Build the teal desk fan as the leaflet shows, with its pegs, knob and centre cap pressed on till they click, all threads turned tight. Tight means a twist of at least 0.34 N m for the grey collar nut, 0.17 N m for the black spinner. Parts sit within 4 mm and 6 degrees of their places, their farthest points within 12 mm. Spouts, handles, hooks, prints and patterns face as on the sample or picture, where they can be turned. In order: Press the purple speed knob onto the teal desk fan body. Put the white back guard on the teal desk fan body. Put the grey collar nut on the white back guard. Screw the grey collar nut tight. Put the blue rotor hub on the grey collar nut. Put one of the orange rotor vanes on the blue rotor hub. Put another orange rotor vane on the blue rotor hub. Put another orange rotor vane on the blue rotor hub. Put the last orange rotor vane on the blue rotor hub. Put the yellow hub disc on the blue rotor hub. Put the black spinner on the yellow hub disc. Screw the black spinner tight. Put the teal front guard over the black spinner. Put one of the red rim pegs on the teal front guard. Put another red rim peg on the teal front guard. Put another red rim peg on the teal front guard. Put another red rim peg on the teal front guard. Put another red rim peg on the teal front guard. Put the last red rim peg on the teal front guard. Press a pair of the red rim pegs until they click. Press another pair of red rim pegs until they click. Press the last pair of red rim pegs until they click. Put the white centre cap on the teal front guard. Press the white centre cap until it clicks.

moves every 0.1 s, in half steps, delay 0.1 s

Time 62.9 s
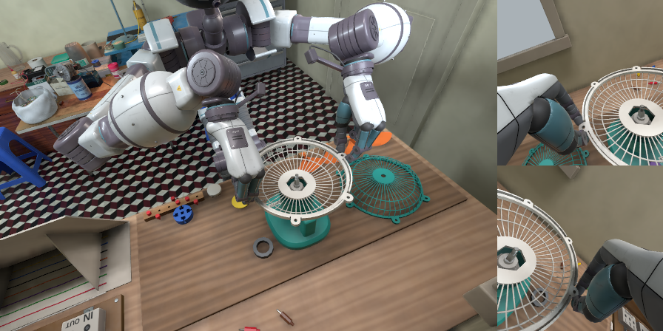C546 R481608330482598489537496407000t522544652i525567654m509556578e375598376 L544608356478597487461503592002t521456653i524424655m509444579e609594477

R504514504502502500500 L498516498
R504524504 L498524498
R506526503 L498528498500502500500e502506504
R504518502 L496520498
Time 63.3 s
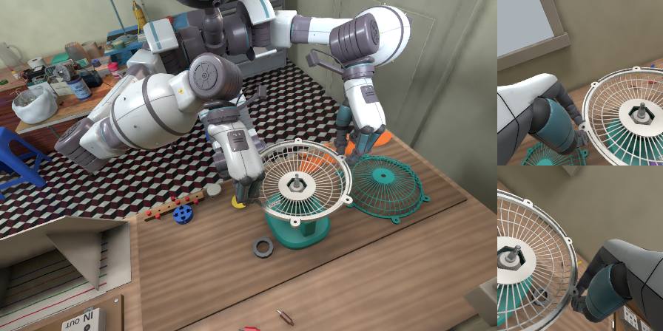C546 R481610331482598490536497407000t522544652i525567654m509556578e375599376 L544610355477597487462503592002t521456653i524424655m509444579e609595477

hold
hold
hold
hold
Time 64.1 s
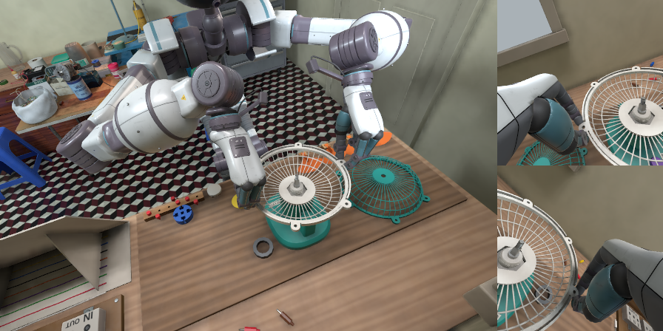C546 R481614331482598490536497407000t522544652i525567654m509556578e375601376 L544614356477597488462503593002t521456653i524424655m509444579e609596478

R504506502500498500500 L496508500
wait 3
R502502502t502504499i501495499 L496502498t502494499i501506499
R500502500t501500500i500499500 L498502500t500499500i500501500
R500500500t500499500i500501500 L500502500t500501500i500499500
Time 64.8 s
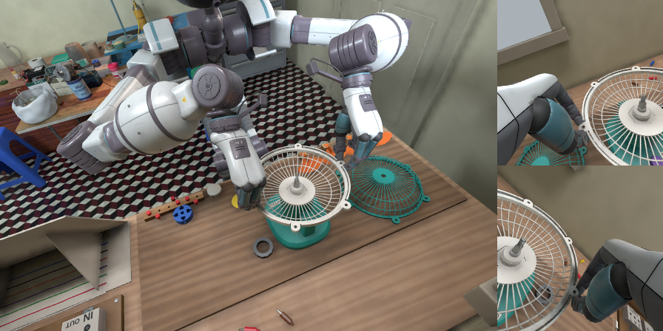C546 R481615331482598490537497407000t522544652i525567654m509556578e375602377 L544615356477597488462503593002t521457653i524424655m509444579e610596478

R498500498 L502502500
R494496497t500499500i500501500 L504498500t500501500i500499500
R492494497t500499500i500501500 L506494503t500501500i500499500
R492486497t500495500i499506500m500500502 L508486503t500506500i499495500m500500501
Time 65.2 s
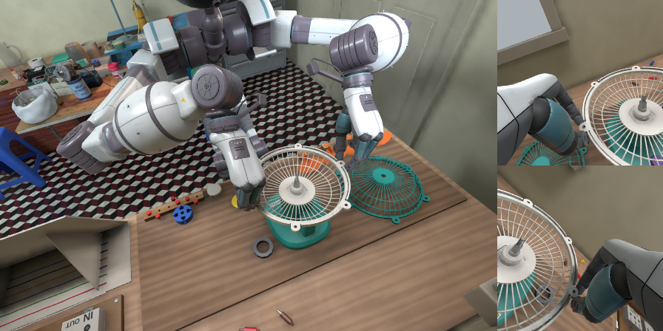C546 R480615330482598490537497407000t522543652i525568655m509556578e374602377 L544615356477597488463503593005t521458653i524422655m509444579e610597479

R492478497t500490501i499512500m500499506 L508478505t500511500i499492500m500499504
R489462495t500488501i498515500m500499505 L511464505m500502508
R487454494m500499509 L513454506m500501505
R488456497m500500506 L514456504i500499500m500501508
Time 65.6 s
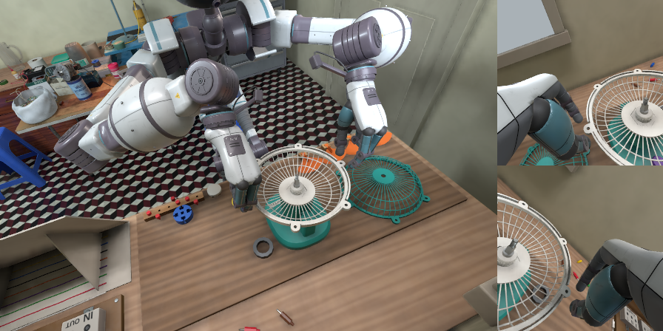C546 R479610330482598490537497407012t522534653i524579655m509555583e373600377 L546611357477597488463503593017t521467653i523415655m509444583e610595480

R492470497t499500500m500501505 L510470503i500501500m500500507
R496486498i500501500m500500503 L506486501
R498496498t500501500m500500503
L500500500m500500502
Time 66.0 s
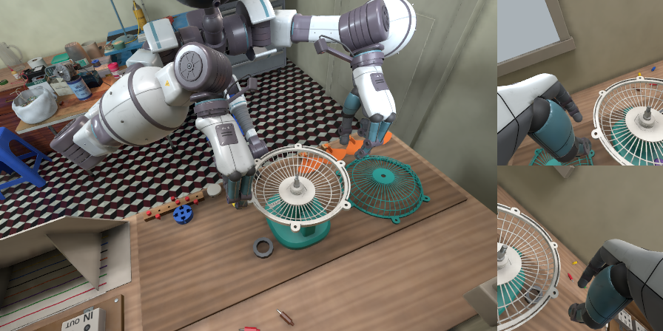C546 R477604329482598490537497407019t521531653i523585655m509555589e373597377 L548604357477596488463503593018t521469653i523414655m509446591e610593480

Rm499500502
hold
R498506496500500498500t500496500i499504500e490500503 L504508502500500504500e505498509
R495520489503496492500t500492500i499507500m500500501e479510506 L510522503499498510500
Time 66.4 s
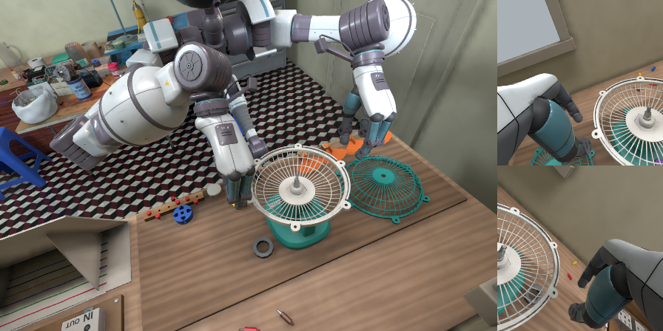C546 R477604329482598490537497407018t521531653i523585655m508554592e373597377 L548604357477596488463503593018t521469653i523415655m509446593e610593480

R488542477508492485500t500489500i499510500 L521546508498498518500
R482566464515488475500t500488500i499511500 L533572514499500528500
R485586458518486468500t500490500i499509500 L530594515498500538500
R496594461520484464500t500494500 L513602509497500544500e517568566
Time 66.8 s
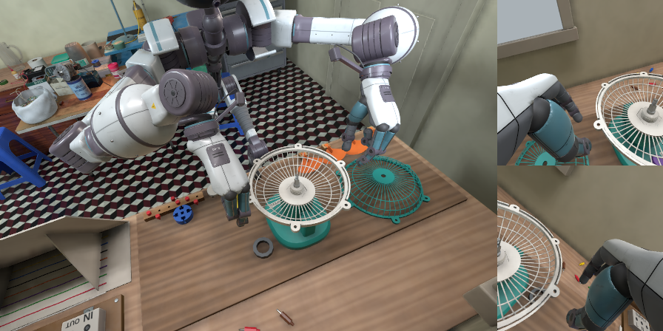C546 R475613324494600496542499409036t521519653i522597655m508554593e367602379 L552614359464592487462498593018t521469653i523415655m509446593e613598487

R517596474522482462500 L480598502497500546500e507562545
R538592488524482462500i500501500 L451586493497500544500
R549588497522484466500 L431576486497500542500
R548584501519488472500e507560513 L425570486498498540500
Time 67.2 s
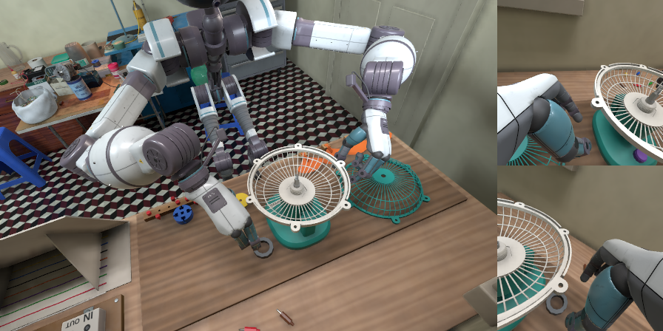C546 R480631321518598512552500415042t521515653i521601655m508554593e360618383 L545632359438577485464489593018t521469653i523415655m509446593e615611496

R534574502512492481500 L435560487498498534500
R516558502507496489500 L451546493499500526500
R504536500 L472524495498500516500
R500516500 L488510499
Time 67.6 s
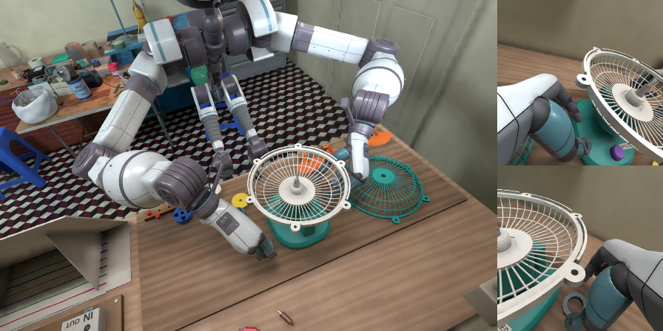C546 R486644321528594521557501418042t521515653i521601655m508554593e361628386 L533642357423562484466482593018t521469653i523415655m509446593e612622495

hold
L500500500
hold
R500502500
R500510500
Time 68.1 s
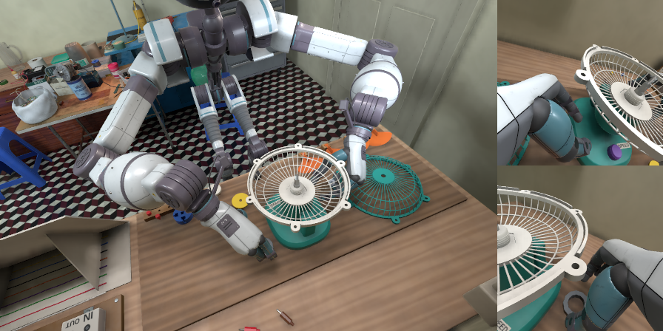C546 R486645321529594520557501418042t521515653i521601655m508554593e361629386 L532643357422561483466482593018t521469653i523415655m509446593e612623495

R500520500498500502500
R500528500
R500530500
R500528500
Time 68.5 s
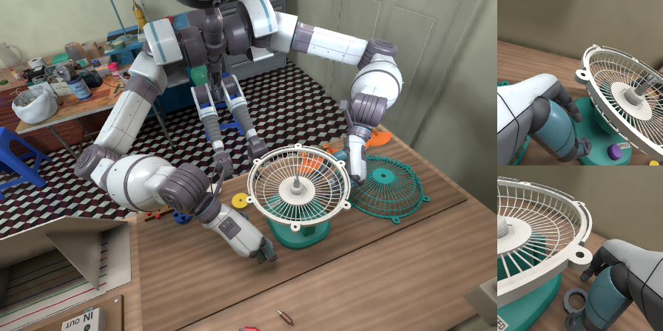C546 R486649321528594520557500418042t521515653i521601655m508554593e361630387 L532643357422561483466482593018t521469653i523415655m509446593e612623495

R500524500
R500514500
R500506500
hold
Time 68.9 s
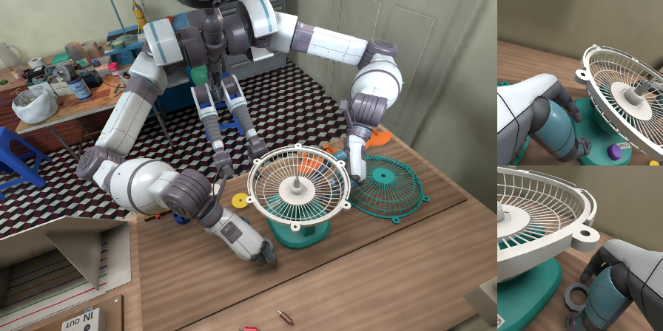C546 R486653321528594520556500417042t521515653i521601655m508554593e361632388 L532643356422561483466482593018t521469653i523415655m509446593e612623495

hold
Rt500504500i500497500
Rt500506500i500495500
hold
Rt500504500i500495500
Rt500504500i501495500
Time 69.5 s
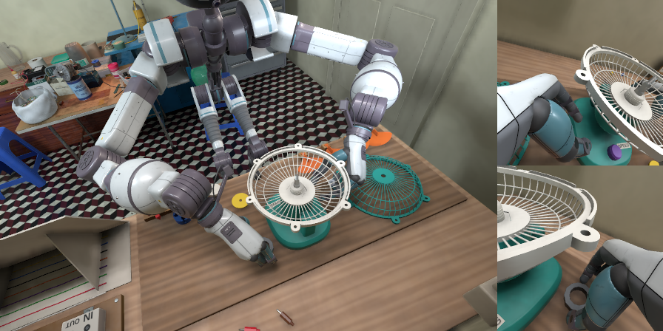C546 R486653321528594520556500417035t521520653i521597655m508554593e361633388 L532643357422561483466482593018t521469653i523415655m509446593e612623495

Ri501495500
Rt500503500i501495500
Rt500504500i500495500
Rt500501500i499499500
Rt500505499i500495499m500500499
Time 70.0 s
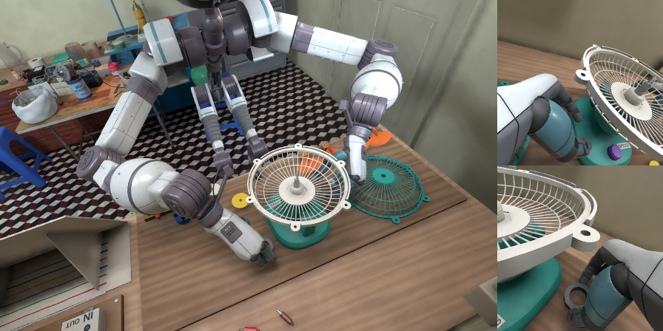C546 R486653321528594520556500417030t521522653i522591655m508554593e361633388 L532643357422561483466482593018t521469653i523415655m509446593e612623495

Rt501509498i501491498m500499496
Rt501511498i502488498
R500496500m500500496
R500490500t500512498i501489498m500500496
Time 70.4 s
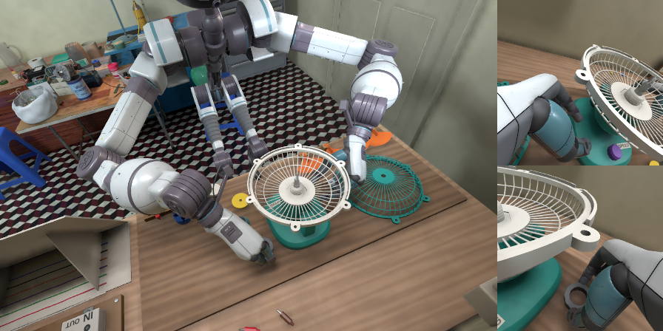C546 R486654321528594520556500417028t521524653i522590654m508554590e361633388 L532643356422561483466482593018t521469653i523415655m509446593e612623495

R500480500m500500496
R500474500m500500496
R500472500
R500472500t501511499m500500496
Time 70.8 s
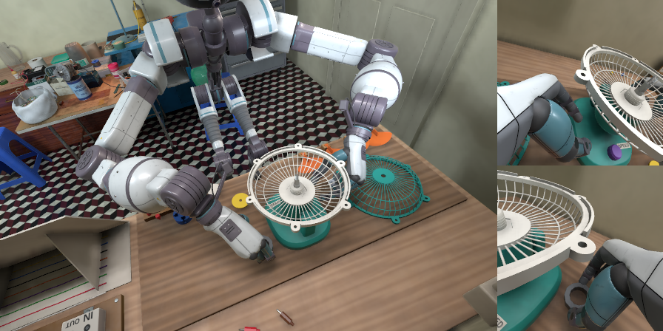C546 R486650321528594520557500417027t521524653i522590654m508554585e361631387 L532643356422561483466482593018t521469653i523415655m509446593e612623495

R500478500
Rm500500496
hold
Rm500501498
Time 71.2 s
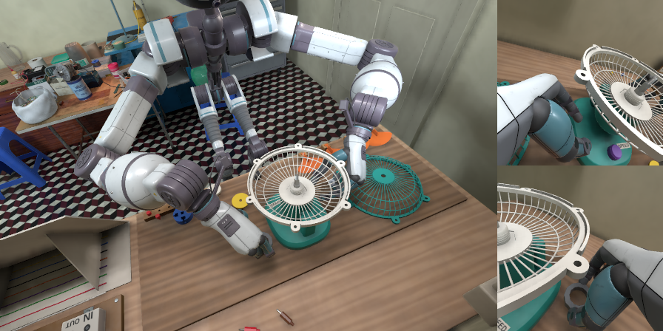C546 R486646321528594519557500418027t521524653i522590654m508554581e361630386 L532643357422561483466482593018t521469653i523415655m509446593e612623495

hold
R500496500500498500500e498492498
R496482498500492500500e501484494
R493462493500484500500
R487432487500472500500
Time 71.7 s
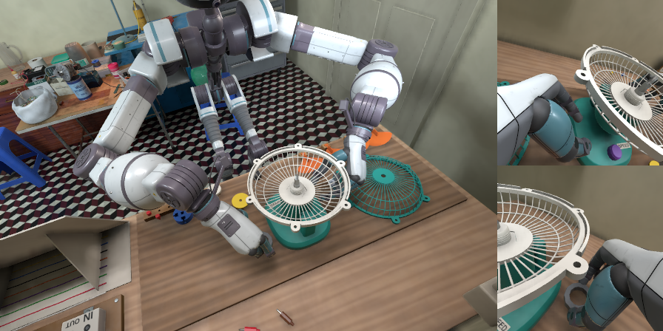C546 R486645321527594520558500419028t521524653i522590654m508555579e361628386 L532643356422561483466482593018t521469653i523415655m509446593e612623495

R486408482502462500500
R484390480502454500500
R484388480500452502500
R482386480500452502500
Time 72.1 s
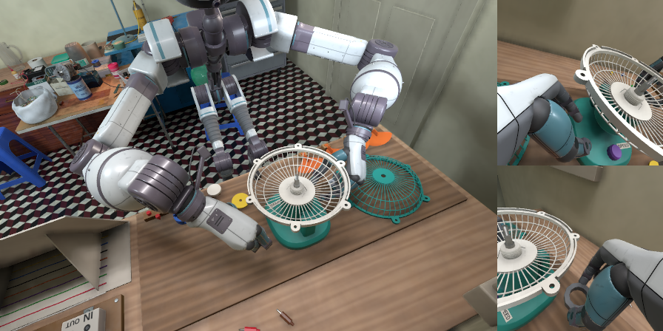C546 R483628318522594527576501435028t521524653i522590654m508555579e366621382 L532643356422561483466482593018t521469653i523415655m509446593e612623495

R487388487500452502500e564424471
R510402505500446502500
R535418526500440502500
R565452549500442502500
